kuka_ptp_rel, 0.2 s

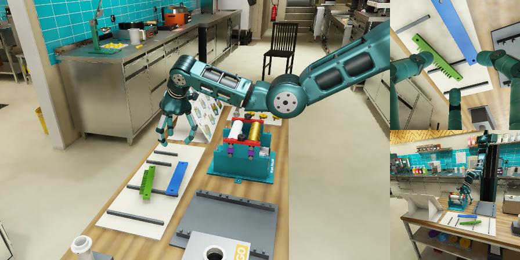R joints -23 47 60 -26 -77 -129, 644 195 170, 4 10 -99, -89 46 1, 65, tips 0 -41 152, 35 20 153, -35 20 153. Torso joints 771. Base. Camera 69 715 603, 60 -65 -47, -74 -67 -3

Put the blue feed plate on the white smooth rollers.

PTP_REL {A1 0.04, A2 -0.06, A3 0.11, A4 0.04, A5 -0.02, A6 -0.05}
GRIP(65.0)
SET_torso({t1 -17.6})
